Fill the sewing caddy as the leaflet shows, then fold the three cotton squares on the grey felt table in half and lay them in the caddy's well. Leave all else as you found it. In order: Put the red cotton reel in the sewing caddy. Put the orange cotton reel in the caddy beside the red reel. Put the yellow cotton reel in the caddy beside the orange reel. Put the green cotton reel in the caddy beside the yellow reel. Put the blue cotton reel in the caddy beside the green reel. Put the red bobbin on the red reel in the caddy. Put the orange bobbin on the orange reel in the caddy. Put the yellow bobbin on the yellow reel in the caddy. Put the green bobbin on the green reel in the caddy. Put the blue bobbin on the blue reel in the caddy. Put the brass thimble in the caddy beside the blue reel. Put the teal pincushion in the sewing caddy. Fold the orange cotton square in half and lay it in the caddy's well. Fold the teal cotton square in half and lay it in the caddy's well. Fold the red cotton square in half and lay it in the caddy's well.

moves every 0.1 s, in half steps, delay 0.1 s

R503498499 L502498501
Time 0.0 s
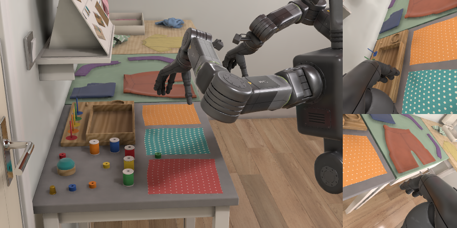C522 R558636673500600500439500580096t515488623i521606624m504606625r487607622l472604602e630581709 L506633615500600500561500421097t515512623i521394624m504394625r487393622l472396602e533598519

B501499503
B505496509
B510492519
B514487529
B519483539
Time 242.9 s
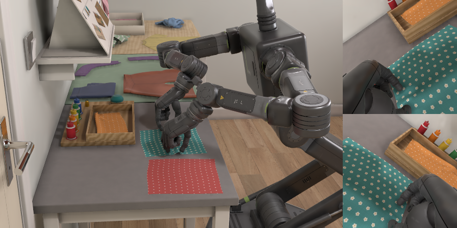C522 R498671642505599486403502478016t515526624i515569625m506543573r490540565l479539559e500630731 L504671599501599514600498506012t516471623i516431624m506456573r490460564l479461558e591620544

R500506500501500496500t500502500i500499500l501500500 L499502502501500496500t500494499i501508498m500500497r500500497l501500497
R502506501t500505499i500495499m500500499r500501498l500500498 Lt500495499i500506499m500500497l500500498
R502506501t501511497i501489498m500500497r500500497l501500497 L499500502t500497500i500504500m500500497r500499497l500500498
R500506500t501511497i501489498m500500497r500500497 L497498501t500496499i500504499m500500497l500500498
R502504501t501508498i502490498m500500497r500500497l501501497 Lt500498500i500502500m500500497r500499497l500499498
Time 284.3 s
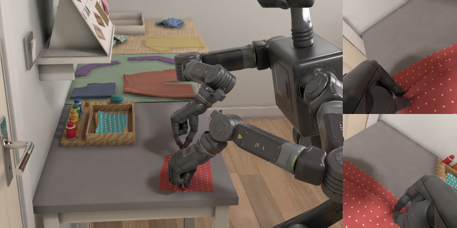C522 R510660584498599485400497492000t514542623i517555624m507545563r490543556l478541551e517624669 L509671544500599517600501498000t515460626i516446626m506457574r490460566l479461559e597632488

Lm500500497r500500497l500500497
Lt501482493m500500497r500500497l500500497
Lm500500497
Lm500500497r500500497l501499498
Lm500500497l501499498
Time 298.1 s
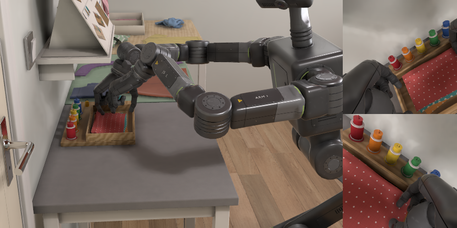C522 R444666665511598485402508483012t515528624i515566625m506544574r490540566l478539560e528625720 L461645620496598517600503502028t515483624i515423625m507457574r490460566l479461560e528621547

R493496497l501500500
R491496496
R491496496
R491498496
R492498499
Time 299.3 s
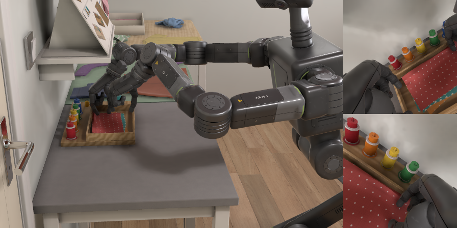C522 R439666665511598485402508483014t515526625i515566625m506544575r490540567l479539560e526625717 L461645620497598517600503502028t515483624i515423625m507457574r490460566l479461560e528621547

R501502498
R503502499
R504502500
R507502498i500502501
R512502498
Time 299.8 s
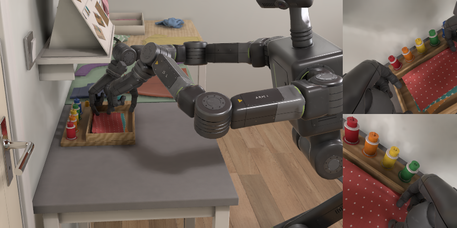C522 R439666665510598485402508483013t515526625i515566625m506544575r490540567l479539560e526625716 L461645620496598517600503502028t515483624i515423625m507457574r490460566l479461560e528621547

R513502499
R515502500
R515502500
R513502499
R511502500
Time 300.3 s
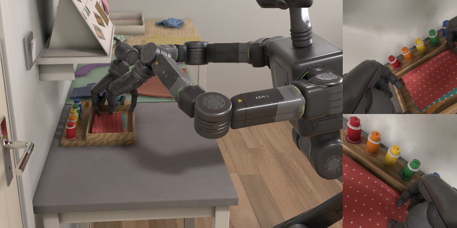C522 R441666665510598485402507483014t515526625i515568626m506544575r490540567l479539560e527625719 L461645620497598517600503502028t515483624i515423625m507457574r490460566l479461560e528621547

hold
hold
hold
R505490498i499499500
R505474498t500499500i499500499
R505456498499500502500
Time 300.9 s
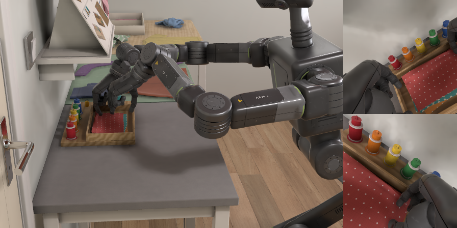C522 R443666665510598485402508483014t515526625i515567626m506544575r490540567l479539560e527625719 L461646620497598517600503502028t515483624i515423625m507457574r490460566l479461560e528621547

R509448499i500502500
R518448503500500506500t500497500i500504500e507476516
R526450506499500508500
R535454509499500508500t500495500i500504500
R543460511500500506500t500498500i500502500
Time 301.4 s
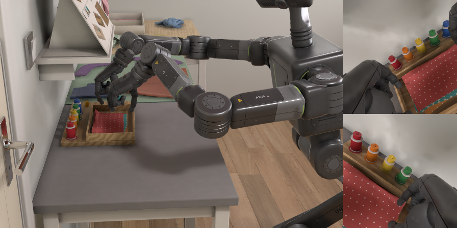C522 R445654665506599485401504483018t515524625i515570625m506544575r490540567l479539560e529620723 L461645620496598517600503502028t515483624i515423625m507457574r490460566l479461560e529621547

R549464513501500509500t500496500i500504500
R549468513t500498500i500502500
R542476512500500504500t500496500i500504500
R531484508499498504500
R518492503
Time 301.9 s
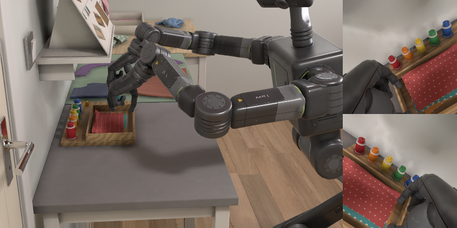C522 R456646669500599485401498484025t515519625i515574625m506544575r490540567l479539560e536619733 L462645620497598517600503502028t515483624i515423625m507457574r490460566l479461560e529621547

R508496501
hold
hold
hold
R510494502t501498500i500501500 L509498488500502500500t500502500i500499500
R519492507i500502500 L516498476500504500500i500498500
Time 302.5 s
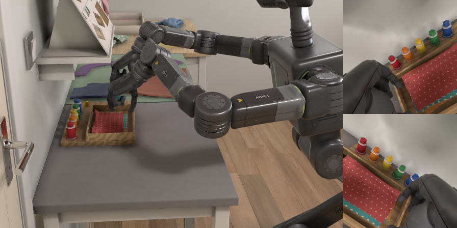C522 R458645670499599484402497483028t515517625i515577625m506544575r490540567l479539560e538619735 L462645620497598517600503502028t515483624i515423625m507457574r490460566l479461560e529621547

R527490513502498501500t500496500i500504500 L526498461500506500500t500504500i500496500
R533490515502496501500t500498500i500502500 L532496452498508499500t500502500i500498500
R536488518500496500500t500495500i500505500 L533498449498508499500t500506500i500495500
R536488518500494500500t500498500i500502500 L533498449498508499500t500502500i500498500
R536490518t500493500i500506500 L533498449499510497500t500506500i500494500
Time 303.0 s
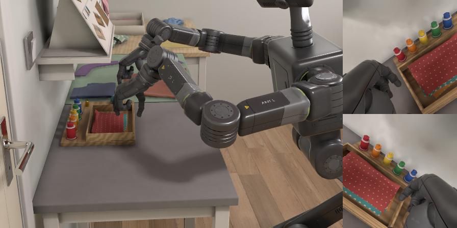C522 R466643674499599485402496480035t515512625i515582625m506544575r490540567l479539560e543619739 L468645610498599516600503496036t515488624i515418625m507457574r490460566l479461560e532623537

R536490518501496498500t500498500i500502500 L531498448499510497500t500502500i500498500
R536490518501496498500t500493500i500507500 L531498448499508497500t501507500i500493500e528498451
R536488518502496501500t500498500i500502500 L532498450499508497500t501502500i500498500
R538488519502494501500t500493500i500507500 L533498449498510499500t500507500i500493500
R536490518t500497500i500503500 L532498450498510499500t500503500i500497500
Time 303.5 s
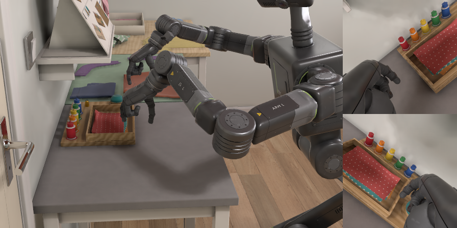C522 R475641679500599486403496477045t515506625i515588625m506544575r490540567l479539560e550618745 L476645597500599515599502488045t515494624i515412626m507457574r490460566l479461560e539624524

R533490515500496500500t500493500i500506500 L529498453499508497500t500507500i500494500
R529490514500496500500t500497500i500503500 L527498459499506497500t500504500i500497500
R523490511t500495500i500504500 L521498468498506499500t500505500i500496500
R518494509 L516498476
R509496504500498500500i500502500 L510498487500502500500
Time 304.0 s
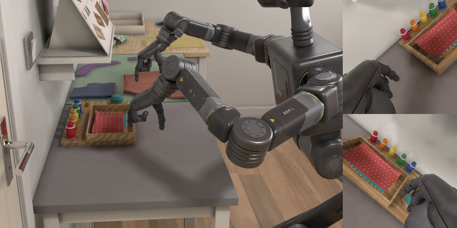C522 R482639683500599486404496474056t515498625i515595625m506544575r490540567l479539560e557617750 L482645586502599513598501481057t515502625i515405626m507457574r490460566l479461560e547625514

hold
hold
hold
hold
hold
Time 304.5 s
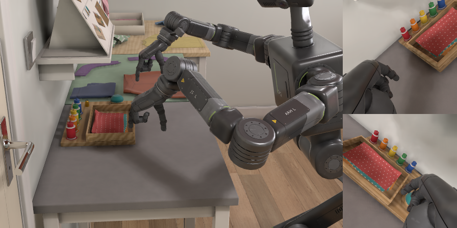C522 R482639683500599486404496473058t515497625i515596625m506544575r490540567l479539560e558617750 L483645585502599514598501481058t515503625i515404626m507457574r490460566l479461560e548625512

hold
hold
hold
hold
hold
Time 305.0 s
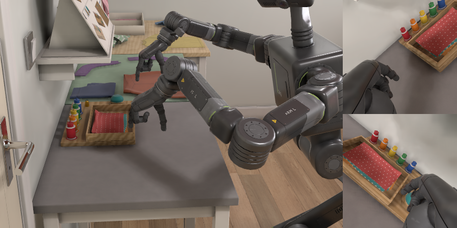C522 R482639683500599486404496473058t515497625i515596625m506544575r490540567l479539560e558617750 L483645585502599514598501481058t515503625i515404626m507457574r490460566l479461560e548625512

done
